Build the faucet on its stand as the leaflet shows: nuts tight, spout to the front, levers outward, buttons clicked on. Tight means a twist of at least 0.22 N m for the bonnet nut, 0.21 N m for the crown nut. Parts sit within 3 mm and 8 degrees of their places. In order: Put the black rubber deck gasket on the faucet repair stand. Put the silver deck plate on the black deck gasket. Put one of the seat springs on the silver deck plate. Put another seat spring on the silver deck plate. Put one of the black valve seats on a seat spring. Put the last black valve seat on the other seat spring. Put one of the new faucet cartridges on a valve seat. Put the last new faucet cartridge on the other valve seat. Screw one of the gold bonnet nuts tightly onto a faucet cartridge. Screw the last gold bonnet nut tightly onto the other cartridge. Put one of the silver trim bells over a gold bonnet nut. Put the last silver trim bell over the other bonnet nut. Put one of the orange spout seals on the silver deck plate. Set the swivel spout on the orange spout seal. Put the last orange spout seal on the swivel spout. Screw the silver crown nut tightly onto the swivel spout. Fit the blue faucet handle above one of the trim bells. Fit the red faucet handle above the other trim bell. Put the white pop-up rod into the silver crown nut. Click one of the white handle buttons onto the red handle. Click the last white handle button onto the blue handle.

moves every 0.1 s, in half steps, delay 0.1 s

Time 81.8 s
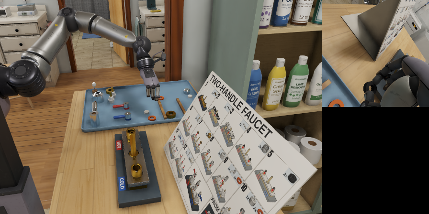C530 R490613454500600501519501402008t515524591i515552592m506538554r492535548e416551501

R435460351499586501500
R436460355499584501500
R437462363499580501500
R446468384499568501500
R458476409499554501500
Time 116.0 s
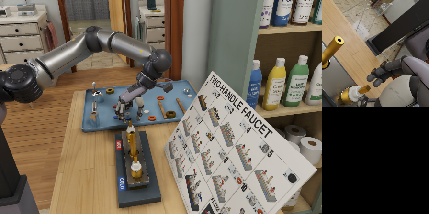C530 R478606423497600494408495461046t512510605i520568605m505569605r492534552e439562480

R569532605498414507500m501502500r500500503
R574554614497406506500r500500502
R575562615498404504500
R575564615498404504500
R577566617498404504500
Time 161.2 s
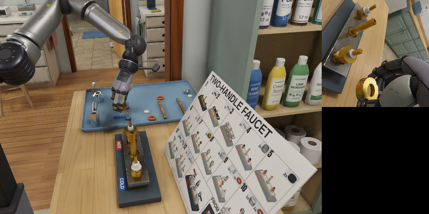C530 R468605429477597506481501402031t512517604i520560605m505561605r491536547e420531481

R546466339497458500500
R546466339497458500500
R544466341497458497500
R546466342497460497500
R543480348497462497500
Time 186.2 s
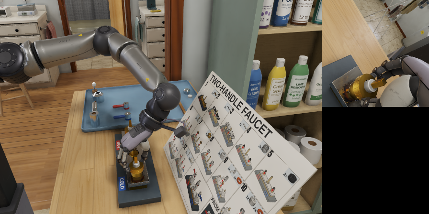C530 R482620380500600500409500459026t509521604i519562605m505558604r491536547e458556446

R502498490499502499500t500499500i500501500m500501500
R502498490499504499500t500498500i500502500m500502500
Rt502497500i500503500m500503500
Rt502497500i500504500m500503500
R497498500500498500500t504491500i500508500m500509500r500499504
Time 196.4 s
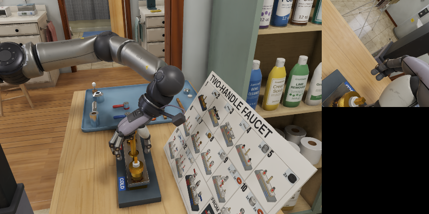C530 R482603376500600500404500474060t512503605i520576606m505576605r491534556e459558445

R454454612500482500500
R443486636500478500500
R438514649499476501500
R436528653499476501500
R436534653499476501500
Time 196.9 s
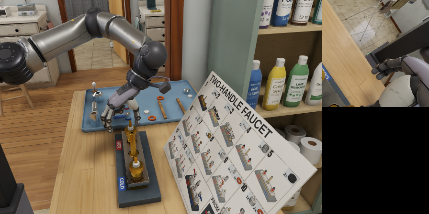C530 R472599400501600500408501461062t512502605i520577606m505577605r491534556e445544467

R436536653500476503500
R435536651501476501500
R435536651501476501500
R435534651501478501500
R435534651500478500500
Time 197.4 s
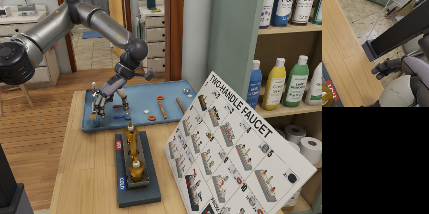C530 R460606429501600500415500447062t512502605i520577606m505577605r491534556e422540486

R435534651500478500500
R436534650500476500500
R436534650501476501500
R436536650501476501500
R436536650501476501500
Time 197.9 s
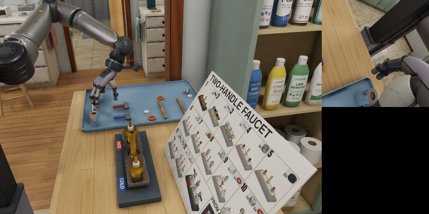C530 R449613458501600499425500434062t512502605i520577606m505577605r491534556e398541493

R436536650501476501500
R436534650501476501500
R436534650501478501500
R438534646501478501500
R441532637503480500500
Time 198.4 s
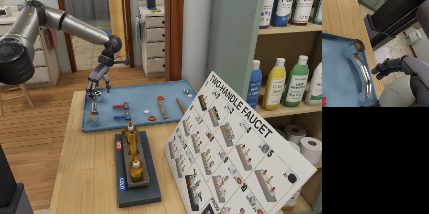C530 R437620487500600499436499423062t512502605i520577606m505577605r491534556e384545495

R452528614503482500500
R463524585503486500500e487530506
R478516550
R487510525
hold
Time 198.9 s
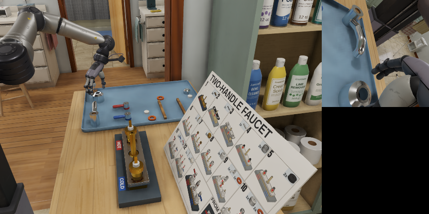C530 R430625503500600500443500418062t512502605i520577606m505577605r491534556e381550495

hold
R499498499500500500500
hold
R500500497
R500514497
R500528497
R500540497
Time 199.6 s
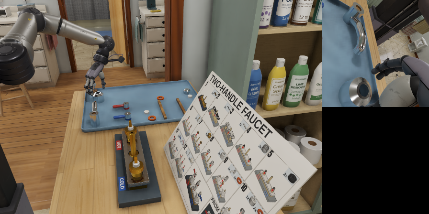C530 R430627503500600500443500418062t512502605i520577606m505577605r491534556e381551496

R500542497
R499532499
R497518497
hold
hold
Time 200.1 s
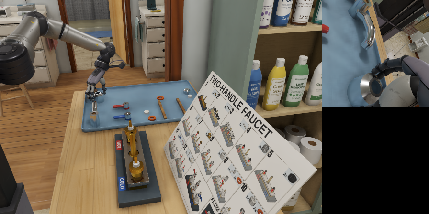C530 R430632503500600499443500418062t512502605i520577606m505577605r491534556e382554497

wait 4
R500498497
R499498496
hold
hold
hold
Rt500502500i500497500m500496500
Rt500503500i500496500m500495500
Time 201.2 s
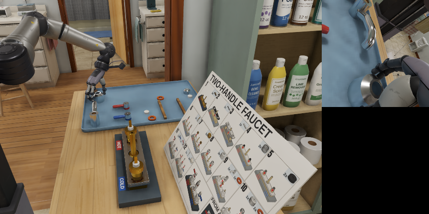C530 R430633503500600500443500418061t512503605i520576606m505576605r491534556e382554497

Ri500496500m500495500
Rt500503500i500496500m500495500
Rt500503500i500496500m500495500
Rt500503500i500496500m500495500
Rt500503500i500495500m500495500
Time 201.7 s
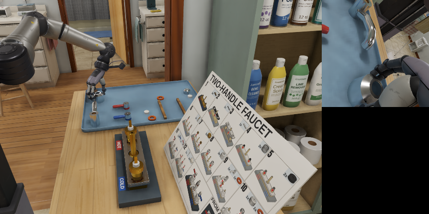C530 R430632503500600500443500418049t512507605i520570605m505568605r491534556e382554497

Rt500503500i500495500m500495500
Rt500503500i500495500m500495500
Rt500499500i500495500m500500499
Ri500495500m500501500
Rt500503500i500499500m500498500
Rt501510499i500498499m500495499r500500498
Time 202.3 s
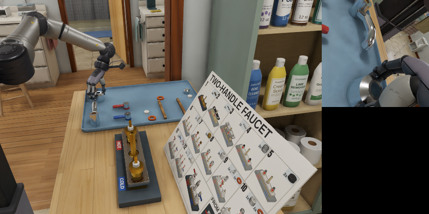C530 R430632503500600500443500418045t512507605i520563606m505566605r491534556e382554497

Rt501516498i499495499m500492498
R499496499t501516498i499494499r500500497
R499482499t501515498i499491499m500491498
R499464496r500500498
R507438480r500500498
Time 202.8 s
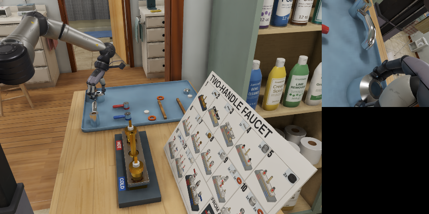C530 R430632503500600500443500418041t513510604i520563605m505564605r491534553e382553496

R516422455m500492498r500500498
R532422417e496452487
R547436379t500516498r500500498
R558450355
R563456343
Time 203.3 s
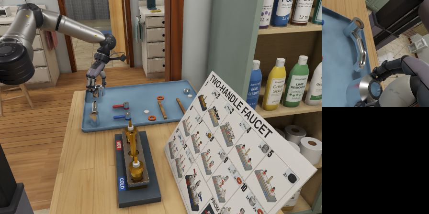C530 R435619491500600500443500418041t513509604i520563606m505563605r491534550e382544494

R564458339t501516498r500501498
R563460337
R562460336
R563460337
R564460336r500501499e591486484
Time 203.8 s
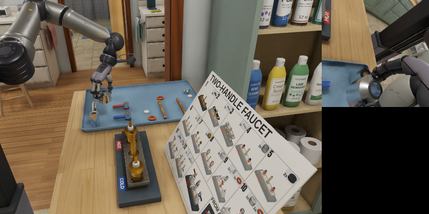C530 R448611461500600501443500418041t512509604i520563606m505563605r491535548e394537492

R564462336e602488478
R564462336
R563460337
R564460336
R564460336
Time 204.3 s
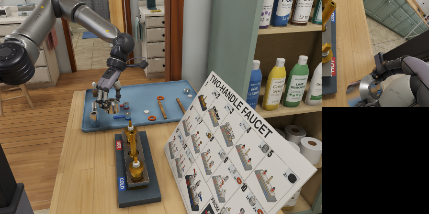C530 R461604431500600501443500418041t512509604i520563606m505563605r491536547e415534486

R564460336496500498500
R564460336
R564460336
R566464337
R561484344
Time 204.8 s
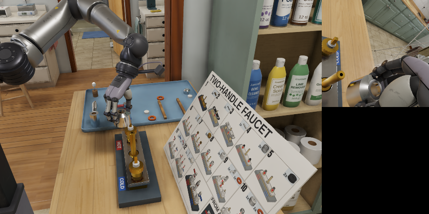C530 R474597400500600500442500418041t512509604i520563606m505563605r491536547e437535471

R555512361
R539540400
R524554440
R511546474
hold
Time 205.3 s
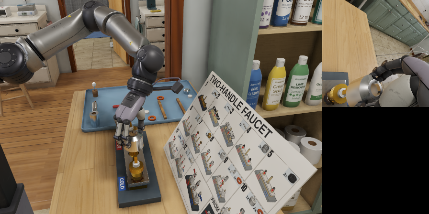C530 R482601379500600500442499418041t512509604i520563606m505563605r491536547e450542457

hold
hold
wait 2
R497498500
R497500500
R496510498499500499500
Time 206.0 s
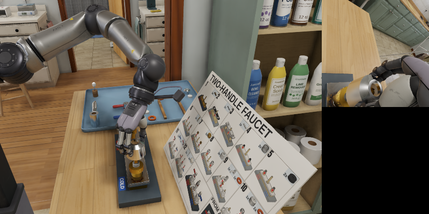C530 R483604378500600499443499418041t512509604i520563606m505563605r491536547e451542457

R496522498497500500500
R496532498
R496538498
R497538500
R496534501
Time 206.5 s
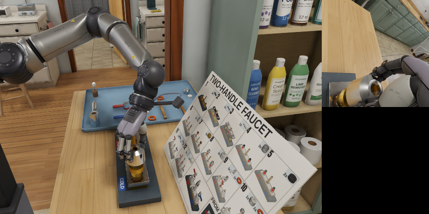C530 R483610377500600498443498418041t512509604i520563606m505563605r491536547e452544456

R497528503
R497524503t502516498
R499528501
R499536501
R497538500
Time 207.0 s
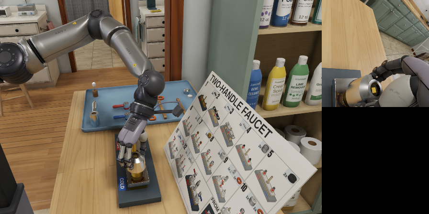C530 R483616377500600498443498418041t513509604i520563606m505563605r491536547e453546456

R497534500
R497522500
hold
hold
R499502501
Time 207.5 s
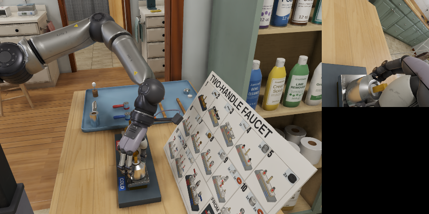C530 R483620377500600498443498418041t513509604i520562606m505563605r491536547e454548455

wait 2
Rt501512499i499495499m500495499
Rt500504500i500498500m500498500
R499498501499502499500t500499500i500501500m500501500
R497494500t500498500i500502500m500502500
R499472501t500497500i500503500m500503500e496486501
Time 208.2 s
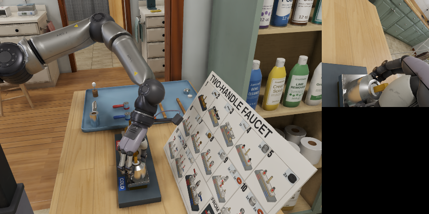C530 R483620377501600497442498419044t513507604i520564606m505564605r491536547e454548455

R500446503500498500500t500496500i500504500m500504500
R506416516500490500500t500491500i500512500m500512500r500499504
R514400533500482500500t500495500r500498505
R534414570500464500500t500498500r500498506
R552440604501448501500t500502500r500499505
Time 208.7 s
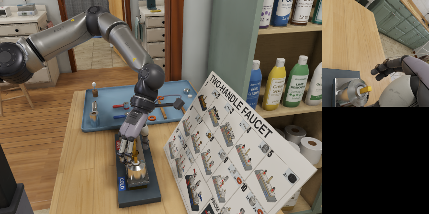C530 R485607381501600497448498414063t513500605i520576606m505576605r491534552e449541459

R566464629501436501500
R574476641501430501500
R577480644501428501500r500500501
R578480645500426500500
R578480645501426499500
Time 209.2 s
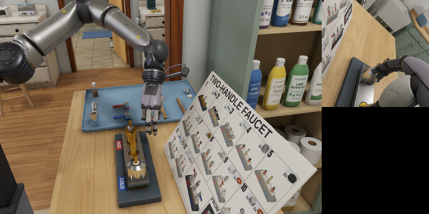C530 R499602407501600498490498400062t513502605i520577606m505577605r491534555e438535470

R577482647501426499500
R575482645503426500500
R575482645501426501500
R577480644501426501500
R578480645500428500500
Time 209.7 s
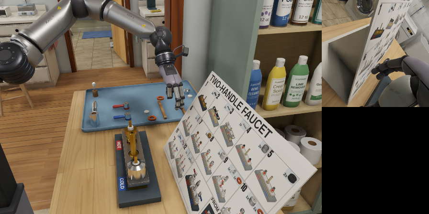C530 R513598435500600499538499408062t513502605i520577606m505577605r491534555e433533474

R577480644500428500500
R577482644501428499500
R575494642503428500500
R574510638503430500500
R562550619501440501500
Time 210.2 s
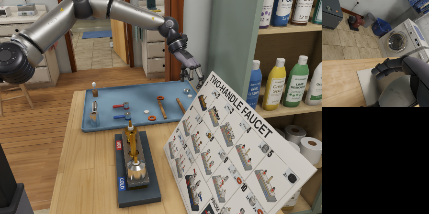C530 R528597462500600500576500436062t513502605i520577606m505577605r491534555e436535472

R549590593500452500500
R530622557501468499500
R516634529
R505620509
R500596500
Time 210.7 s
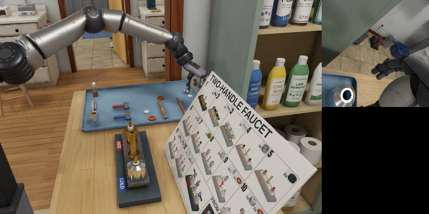C530 R535617475500600499589500454062t513502605i520577606m505577605r491534555e443548471

R497560497
hold
hold
hold
hold
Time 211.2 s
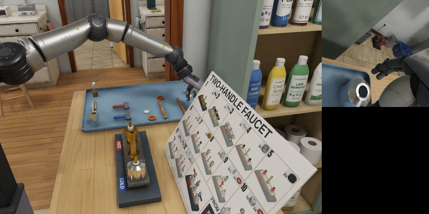C530 R535625474500600500589500454062t513502605i520577606m505577605r491534555e445552472

hold
R499514499
R499530499
R499542499
R499544499
R499532499
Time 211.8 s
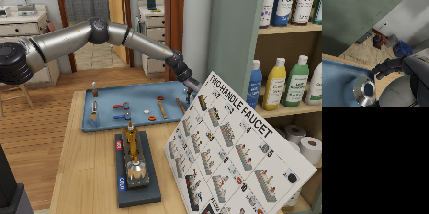C530 R535630474500600500589500454062t513502605i520577606m505577605r491534555e446555471

hold
hold
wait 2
Rt500504500i500497500m500496500
Rt500505500m500495500
Ri500497500m500495500
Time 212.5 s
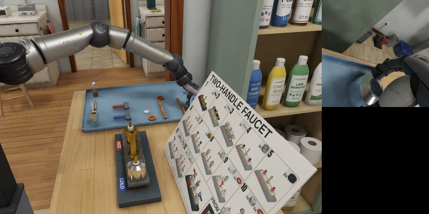C530 R535632474500600500589500454059t513504605i520575606m505575605r491534555e446557471

Rt500505500i500497500m500495500
Rt500504500i500496500m500495500
Rt500504500m500495500
Rt500504500i500496500m500495500
Rt500504500i500496500m500495500
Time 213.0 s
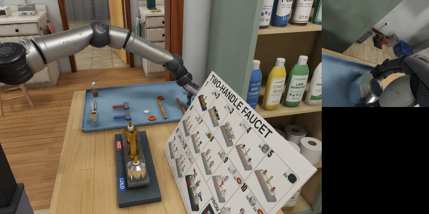C530 R535632474500600500589500454045t513510605i520569606m505567606r491534555e446557471

Rt500499500i500496500m500499500
Ri500495500
Ri500495500
Rt500501500i500499500
Rt500507499i500499499m500497499
Rt500513499i500496499m500494499r500500498
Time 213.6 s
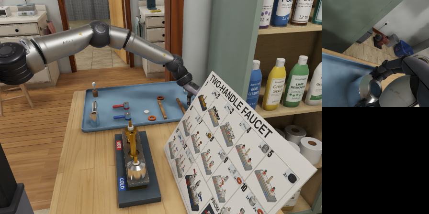C530 R535632474500600500589500454044t513509604i520566606m505566605r491534555e446557471

R497496500t501516498i499493499m500493498
R497484500m500493498r500500497
R493470495499502501500t501515498i499492499m500491498
R474454480499514501500r500500498
R451446461500528500500r500500498
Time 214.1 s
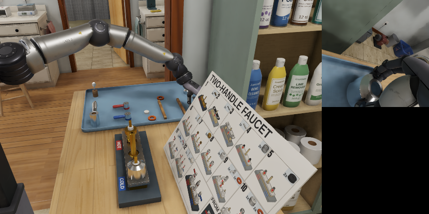C530 R535629474500600500588500453041t513511604i520565605m505565605r491534552e445555472

R422440435500544500500r500500498
R401438415499558499500
R389438401499566499500m500492498r500501498
R382438394499570499500e432438529
R380440392500572500500
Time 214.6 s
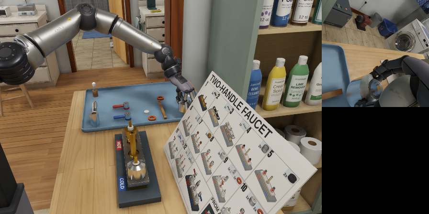C530 R518619459500600500567500426041t513511604i520565605m505565605r491534549e433542479

R378440392500572500500r500501498
R378442392500572500500
R376442394499572501500
R378442395499572501500
R378442395499572501500
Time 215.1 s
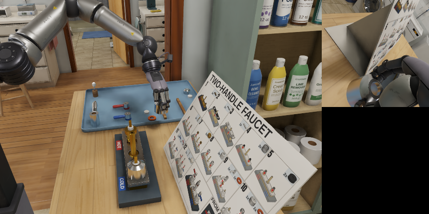C530 R495608438501600500526500404041t513511604i520565605m505565605r491535547e422533481

R380446398499570501500
R388454404499564501500
R413480425499550501500
R440508449497536500500
R466518471
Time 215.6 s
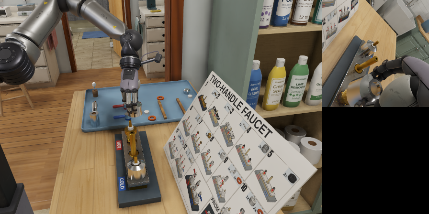C530 R476602421501600499486500401041t513511604i520565605m505565605r491535547e418530482

hold
R492506494500504500500
hold
hold
hold
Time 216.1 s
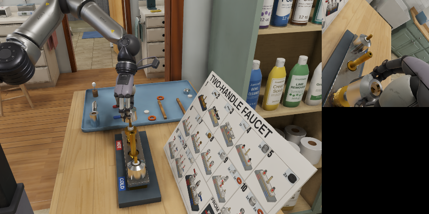C530 R475603420501600499483499401041t513511604i520565605m505565605r491535547e419531482

R499510499
R499524499
R497534497
R499540499
R497538500
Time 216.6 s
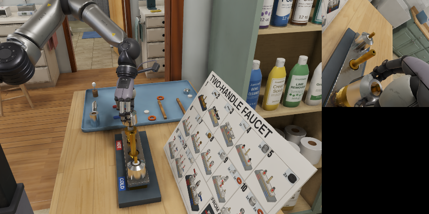C530 R475608420500600499483499401041t513511604i520565605m505565605r491535547e420532482

R497536500501500499500
R497528500
R497524500
R497528500
R497536500
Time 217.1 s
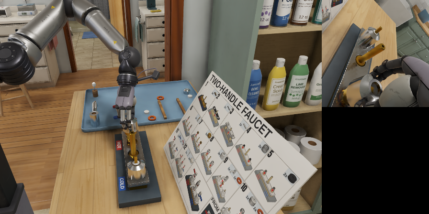C530 R475614420501600500483500401041t513511604i520565605m505565605r491535547e423534482

R497538500
R499536499
R499524499
hold
hold
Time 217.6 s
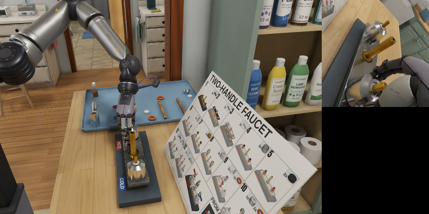C530 R475620420501600500483500401041t513511604i520565605m506565605r491535547e426537482

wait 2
Rt500508499i500496499m500496499
Rt499500500i500499500m500499500
R497498500500502500500t500498500i500502500m500502500
R497494500t500498500i500503500m500503500
R497474500t500497500i500504500m500504500
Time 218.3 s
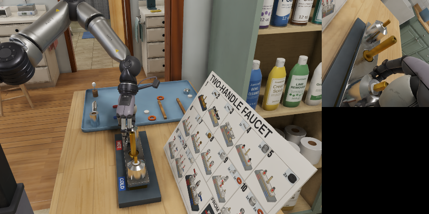C530 R475620420501600500483500401045t513509604i520566605m506567605r491535547e426537482

R497448500499498499500t500493500i500509500m500508500r500499502
R497428500t500495500r500499504
R497422500r500498505
R497442500r500499505
Rr500500504
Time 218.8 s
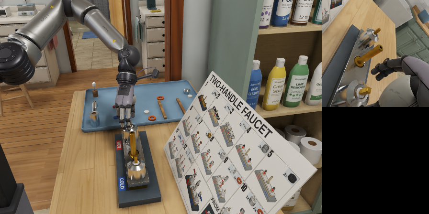C530 R475609420502600499484500401059t513503604i520575605m506574605r491533552e421533482

R499486501r500500503
R500494500
hold
hold
hold
Rt500499500i499502500m499496499
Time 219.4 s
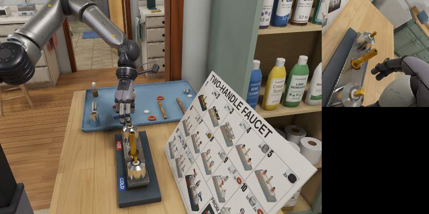C530 R475608420501600499484499401059t513503604i520575605m506575605r491533555e420532482

Rt500495500i497507500m499482492
Rt499490500i494511500m499469477
Rt500488499i494511499m500468466
Ri497507499m499480468
Ri498503499m500492483
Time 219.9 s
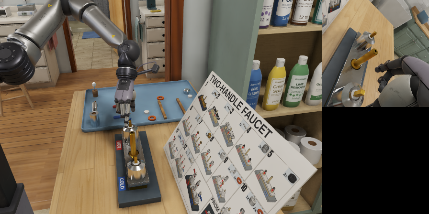C530 R475608420501600499484499401060t513491604i514588604m504538572r491533555e420532482

Ri498501499m501498491
R497498500m501500495
R497498503t500503501i499496501
R503492519499504496500t500508500i500492498e491498502
R511490542498508491500t500511496i500488491e484506512
